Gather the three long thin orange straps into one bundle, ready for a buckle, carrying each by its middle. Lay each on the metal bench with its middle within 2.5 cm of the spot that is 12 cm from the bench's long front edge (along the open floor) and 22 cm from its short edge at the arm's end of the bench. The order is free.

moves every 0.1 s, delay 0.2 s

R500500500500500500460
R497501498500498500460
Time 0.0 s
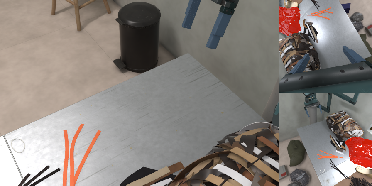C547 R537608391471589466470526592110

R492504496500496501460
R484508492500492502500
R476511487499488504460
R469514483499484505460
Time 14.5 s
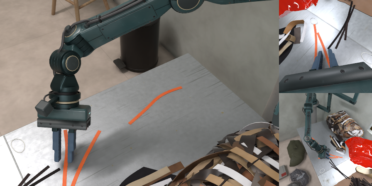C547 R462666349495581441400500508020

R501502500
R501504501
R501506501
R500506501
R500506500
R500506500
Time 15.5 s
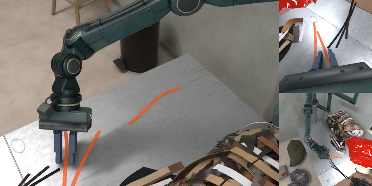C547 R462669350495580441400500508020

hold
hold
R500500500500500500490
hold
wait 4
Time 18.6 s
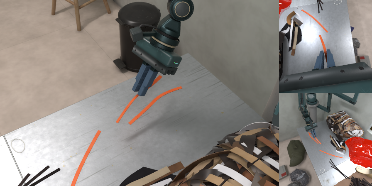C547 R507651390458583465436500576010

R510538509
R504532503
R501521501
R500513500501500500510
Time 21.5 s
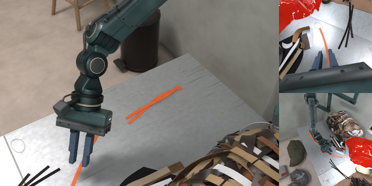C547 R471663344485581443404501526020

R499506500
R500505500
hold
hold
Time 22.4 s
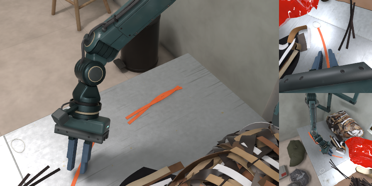C547 R470667343484581443404500527020

R499506500
R500506500
R500506500
R500500500
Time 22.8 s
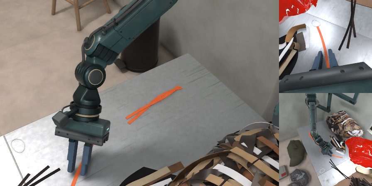C547 R470669343484581443404500526020

hold
hold
hold
hold
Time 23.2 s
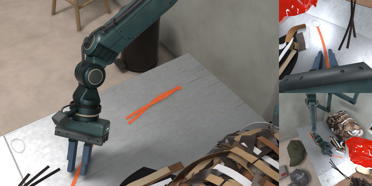C547 R470669343485581443404500527020

hold
R500500500500500500490
hold
hold
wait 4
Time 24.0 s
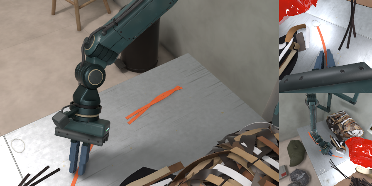C547 R470669343484581443404500527010

hold
R500494500
R501487500
R501476501
R503467504500502500500
R510461514501506500500
R519461524501511499500
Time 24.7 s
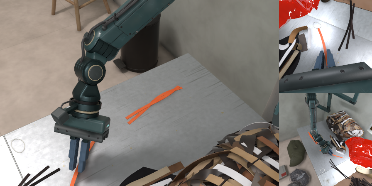C547 R470664343484581443404500527010

R529472535501513499500
R534485542501514499500
R538495547502514499500
R538498547502514499500
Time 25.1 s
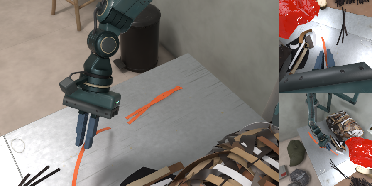C547 R476650351478581446407500538010

R539500547501514499500
R539501547501514499500
R539502547501514499500
R538504547502514499500
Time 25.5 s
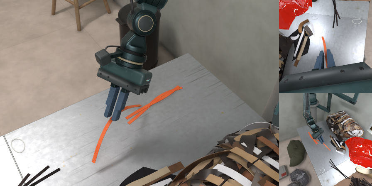C547 R491649369469582452416500555010

R537510546502514498500
R534518542501513498500
R525528531501509499500
R515536518
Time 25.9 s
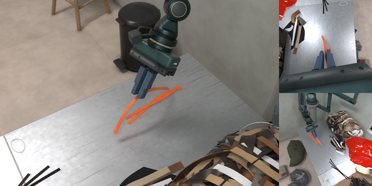C547 R504650386462583459427500568010

R506535507
R502529503500501500500
R500519501
R501511500500500500510
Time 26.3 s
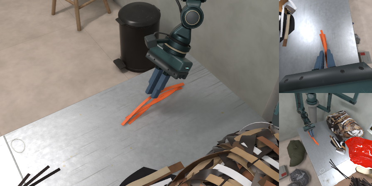C547 R513662396459584464434500575010

R500504500
hold
hold
hold
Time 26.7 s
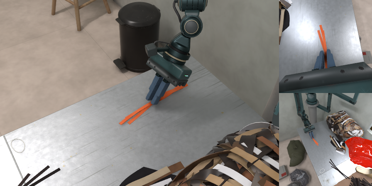C547 R514668397459584464434500576010

hold
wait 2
R500490500500500500520
R501478501
R505461504
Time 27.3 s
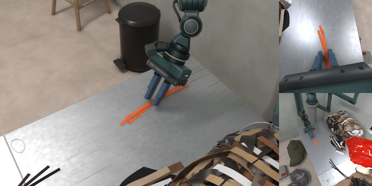C547 R513668397459584464434500576020

R509451507
R512450510
R513457512
R512469511
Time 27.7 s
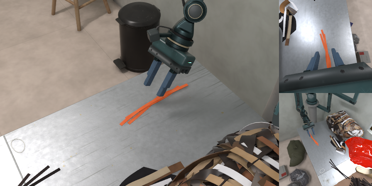C547 R515655398459584464434500576040

R509480508
R505490504
hold
hold
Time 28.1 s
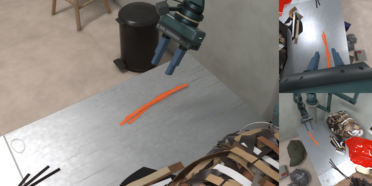C547 R520641402459584465435500576040

hold
hold
R500500500
hold
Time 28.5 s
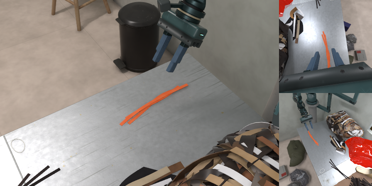C547 R520640403459584464434500576040

hold
hold
hold
hold
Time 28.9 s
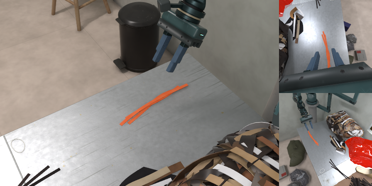C547 R520640403459584464434500576040

done
